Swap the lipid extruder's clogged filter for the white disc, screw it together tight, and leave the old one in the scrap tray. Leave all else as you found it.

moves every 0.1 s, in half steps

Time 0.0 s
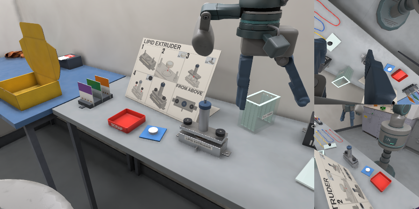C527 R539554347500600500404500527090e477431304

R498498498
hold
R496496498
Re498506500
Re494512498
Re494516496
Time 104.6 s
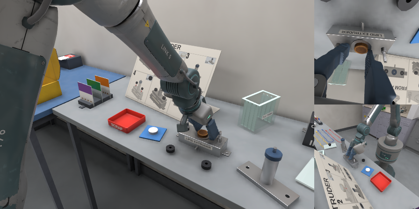C527 R528604399532585542432490572045e465487314

hold
hold
hold
hold
hold
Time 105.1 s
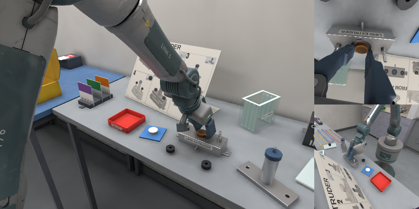C527 R528603399532585542432490573033e465487314

R498498498502500500494
hold
hold
hold
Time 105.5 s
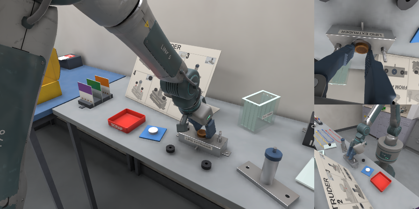C527 R528603399532585543432489573032e465486314

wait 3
R496498498
hold
hold
R498484498
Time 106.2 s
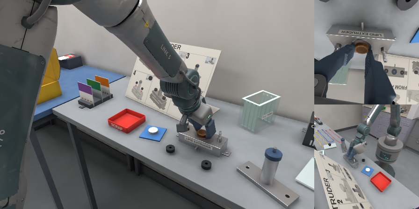C527 R528603399532585543432489572032e465486314

R498466498
R498438500
R492426502500498500500
R472428514500494500500
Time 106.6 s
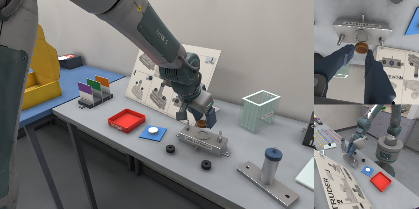C527 R527592400531585543431489572032e461484309

R448450525498488500500
R421480539500484500500
R403506546500480500500
R393520550500478500500
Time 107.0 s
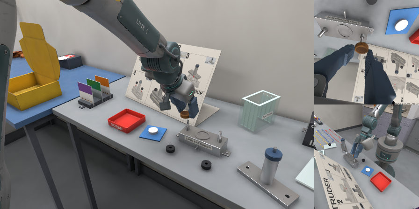C527 R512589407527585546424490564032e456482308

R393522552500478500500
R395520552502478500500
R395520550502478502500
R393520550502478502500
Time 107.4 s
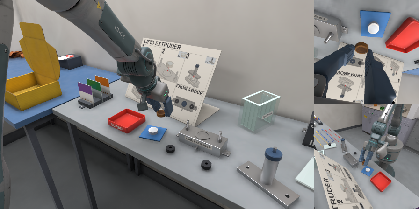C527 R491594418520585549415490552032e451483313

R393522550500478502500
R393522552500478500500
R395520550500478500500
R399518548502478502500
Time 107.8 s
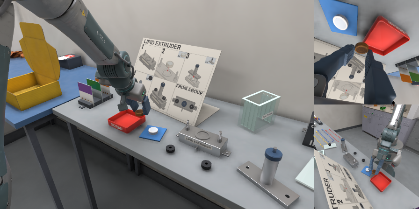C527 R473598427514585551409490541032e446485320

R405518545502480502500
R423514537502484502500
R446510525500490500500
R474502512
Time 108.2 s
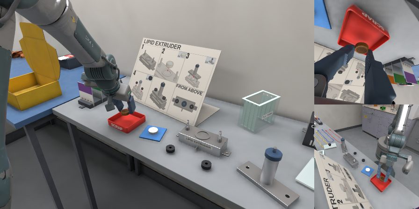C527 R456602435508585552405490530032e442488326

hold
R500496498
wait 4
R502496498
R504496498
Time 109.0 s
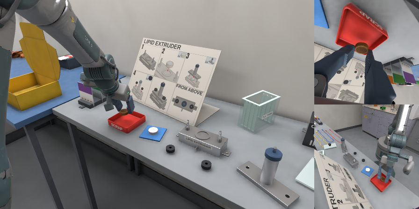C527 R456602435507585552405490530032e442488326

hold
hold
hold
R500514498
R502530498
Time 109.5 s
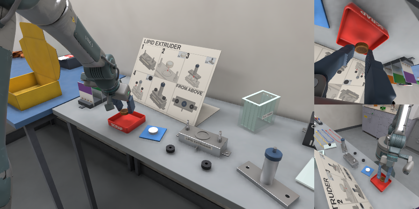C527 R456602435507585552405490530032e442489327

R502542498
R502540498
R502530498
R502518498
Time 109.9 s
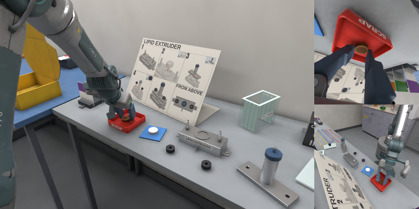C527 R457611435507585552405490530032e443491331

R500506498
hold
hold
hold
R500498498500500500510
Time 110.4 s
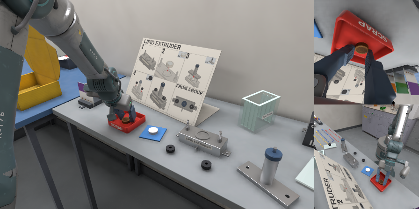C527 R457612435507585553405490530032e443492332

hold
hold
hold
hold
R498498500
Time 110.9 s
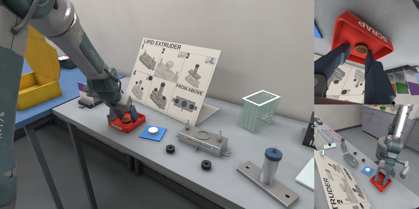C527 R457612435507585552405490530043e443492332

hold
hold
hold
R496484498
R496468498
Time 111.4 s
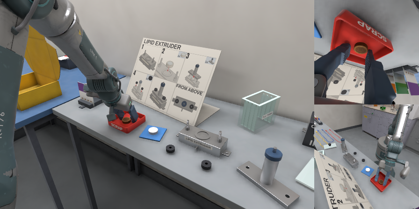C527 R456611435507585552405490530043e443492332

R502444496
R516434488500502502503
R549446467498510502500
R581472443496518502500
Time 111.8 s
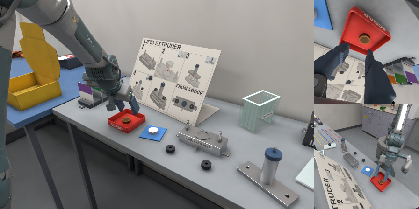C527 R460601433508585552406489532045e443487324

R601488432494522502500
R603492432494522502500
R587504441496518502500
R565518455496514500500
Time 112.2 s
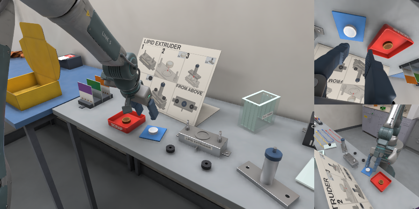C527 R479599420513587548412489545046e448484318

R536532473498510500500
R516536488
R504524496
hold
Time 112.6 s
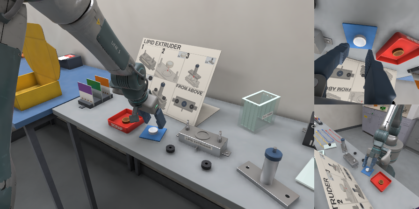C527 R484606417515587546414489549046e451486320

hold
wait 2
R498498498
hold
R498498498
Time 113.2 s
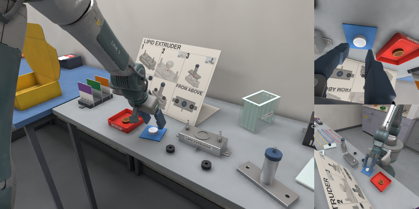C527 R484606417515587546414489549046e451486320

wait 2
R500500498
R500504498
R500508498
R500510496
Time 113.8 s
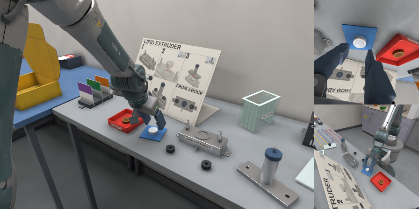C527 R484607417515587546414489549046e451486320

R500510496
R502510496
R502510498
R500510498
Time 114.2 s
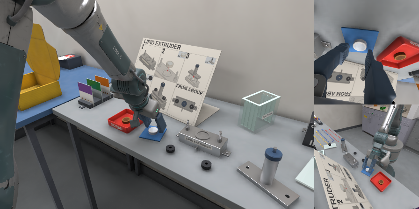C527 R484610417515587546414489549046e452487322

R498510498
R498510498
R500510498
R500510500
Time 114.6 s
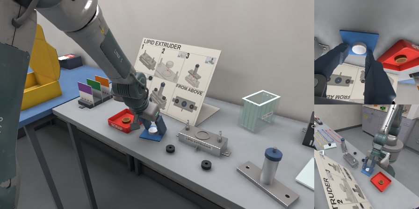C527 R484612416515587546414489549045e452488323

R500498498
hold
R498496500
hold
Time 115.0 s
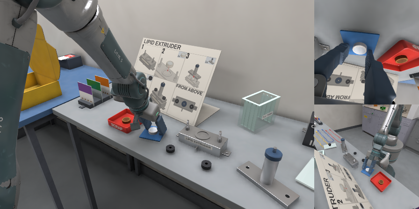C527 R484612416516587546414489549046e452488323

hold
hold
R502496498500502500500
R506494496
R506494496500502500500
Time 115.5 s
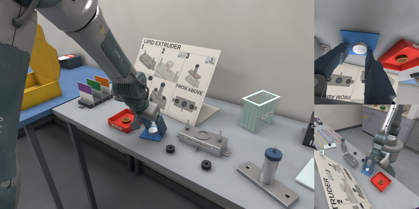C527 R485612416516587546414489550046e452488323

hold
hold
hold
R500498500500500500483
hold
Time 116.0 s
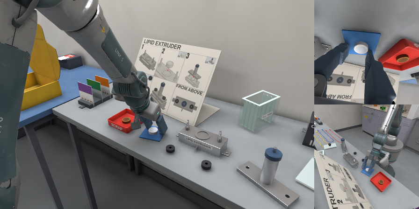C527 R485612416516587546414489550046e452488323

hold
hold
hold
hold
R498496498500500500494
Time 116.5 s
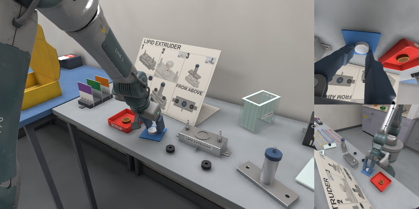C527 R485612416516588546414489550033e453488323

hold
hold
hold
R500476498
R502454496
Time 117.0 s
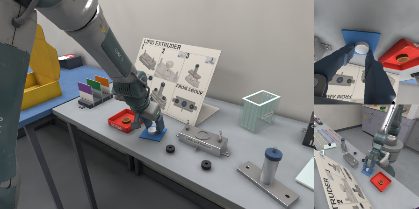C527 R485611416516588546414489550033e452487322

R516436486500504500500
R534436475500508500500
R563446459500514500500
R583458445500520500500
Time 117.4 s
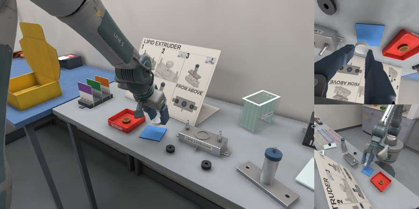C527 R492599412518588545417489555033e451483314

R597468436500522498500
R601470434500524498500
R601472440498524498500
R601476454498522498500
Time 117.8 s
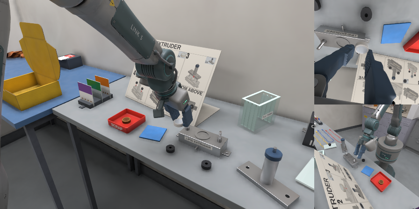C527 R511593400525587542426489567033e455481307

R594488479498518498500
R582504503500512498500
R554524511500508498500
R528534506
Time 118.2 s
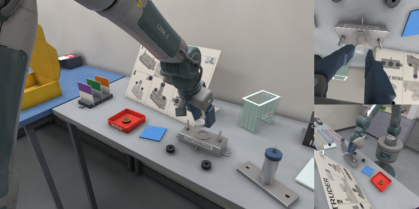C527 R528594399529588538433490573033e462484310

R508538502
R500538500
R496524500500500500500
R496508498
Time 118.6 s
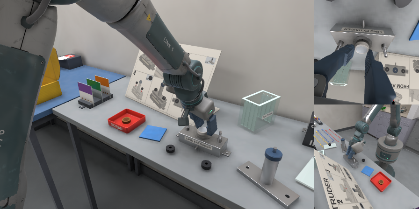C527 R529601399529587539433490574033e465486314

hold
hold
hold
R498500500
R498504500
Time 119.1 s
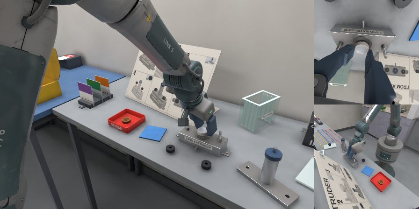C527 R529601399529588539433490574033e465487314

R498508500
R498506498
R498506498
R498506498
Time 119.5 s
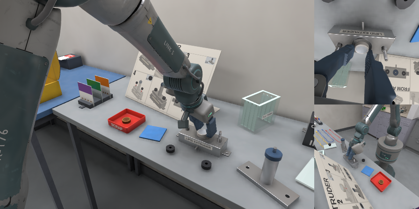C527 R529603399529587539433490574033e465487314

R498498498
hold
hold
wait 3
R498496500500500500510
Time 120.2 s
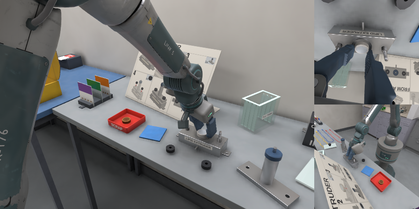C527 R529603399529588539433490574033e465487314

hold
hold
hold
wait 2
R496498500
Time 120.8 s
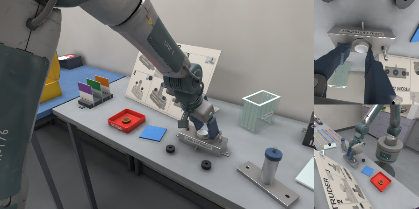C527 R529603399529588538433490574043e465487315

hold
hold
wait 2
R500496498500500500486
hold
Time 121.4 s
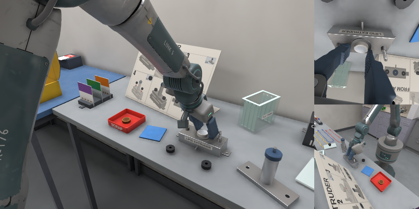C527 R529603400529588538433490574043e465487315

hold
hold
R496498500
hold
R496498500500500500494
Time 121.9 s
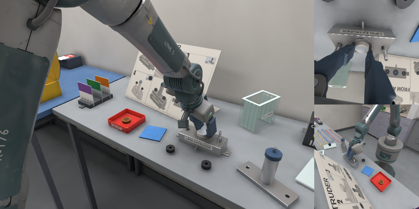C527 R529603399529588538433490574033e465487315

R498498500
R498498502
hold
R500498502
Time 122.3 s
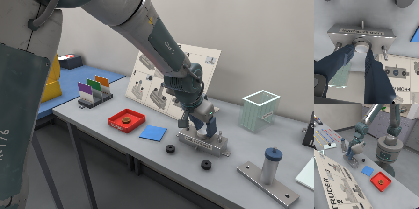C527 R529603400529588538433490574032e465487315

hold
R498500500
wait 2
R498500498
R498500498500500500510
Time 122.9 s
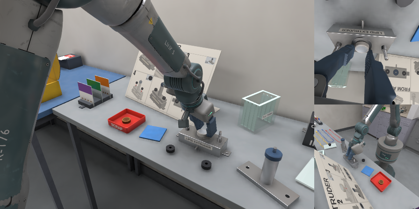C527 R529603400529588538433490574032e466487315

hold
hold
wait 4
R498498500
R496498500
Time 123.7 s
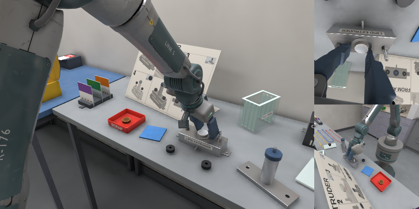C527 R529604400529588538433490574043e466487315

hold
R498496500
hold
hold
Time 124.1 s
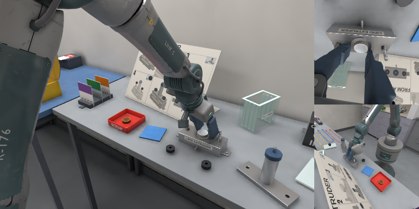C527 R529604400529588538433490574043e466488315

hold
R496484500
R494466500
R496442494
R504428478500502498500
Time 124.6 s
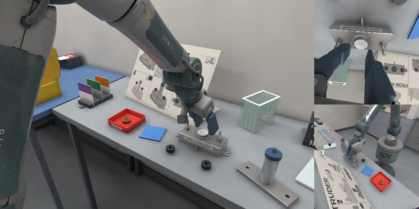C527 R529598400529588538433490574042e464486313

R521434440500504496500
R534452405500506494511
R540464385498508494500
R540466381498510492500
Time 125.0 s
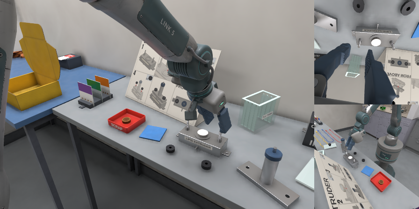C527 R535588384533587537436492576047e459480301

R542466381496510492500
R542468381496512492500
R542468383494512494500
R538470389496512494500
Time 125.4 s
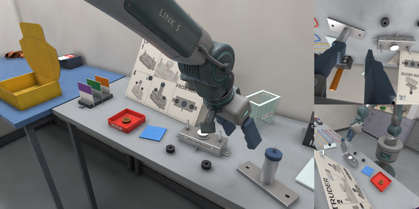C527 R543581361540585533441496581053e454477289

R529474410496510494500
R519482438496508496500
R509490468
R502496488498502498500
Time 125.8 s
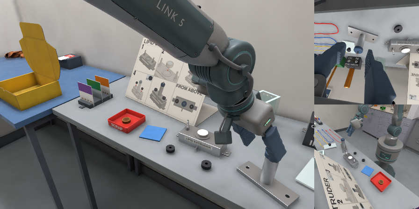C527 R548578348544585530445499584054e450476284

hold
hold
hold
R508514504
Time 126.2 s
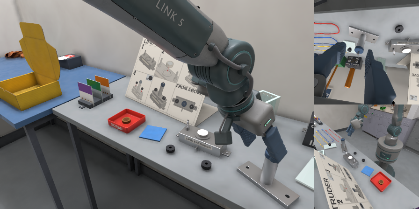C527 R548578348545585529445500584053e450476284

R520534510
R532558517
R536568521
R540572523
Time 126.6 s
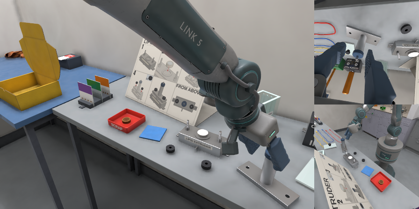C527 R554588351544585529445500584053e460478290

R540570523500500500488
R534558519
R524544512
R518528504
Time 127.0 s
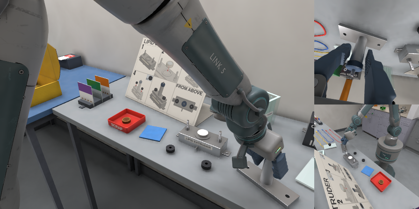C527 R560600355544585529445500584041e472484298

R514522500500502498500
R508512498
hold
hold
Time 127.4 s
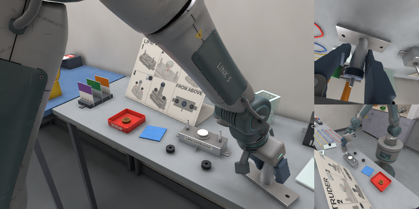C527 R563604355545585528446500584041e475485299

hold
R498496500500500500475
hold
hold
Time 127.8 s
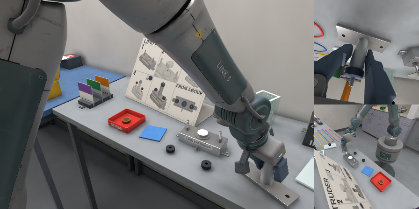C527 R563604356545585528446500584033e475485299

R498498498
hold
R496498502504500502500
hold
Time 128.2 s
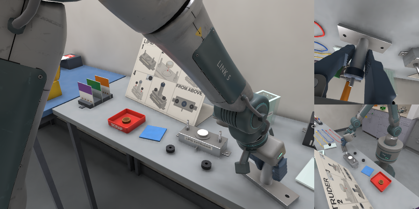C527 R563604355545585527446502584032e475485299

hold
hold
R496476502
R496454504
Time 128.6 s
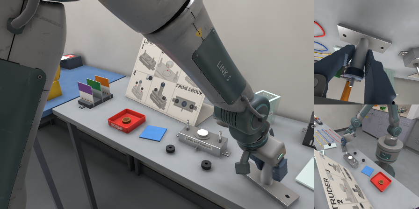C527 R563604355545585528446501584032e474485299

R494426506
R490412508500498498500
R478410520500494496500
R467422535498490496500
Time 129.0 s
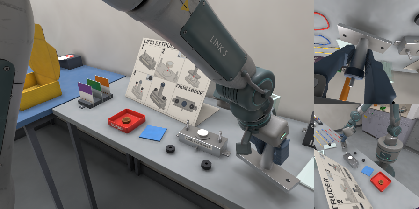C527 R561590357544585530445499583032e467481295

R451440553498486498500
R443456565498484498500
R437464573500482498500
R435470575500480498500
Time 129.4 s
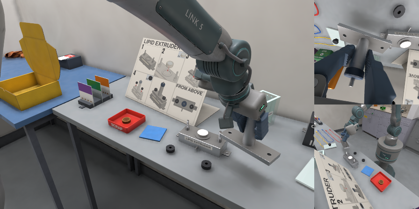C527 R551582370541585533436501577032e460479295

R433474575500480498500
R433480575500480498500
R431484577500480496500
R433488577500480496500
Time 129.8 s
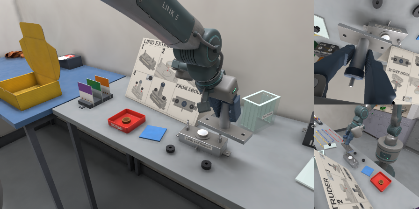C527 R538579385537585538427502568032e457479298

R437494569498482498500
R447498557498486498500
R465508535500490498500
R482514516
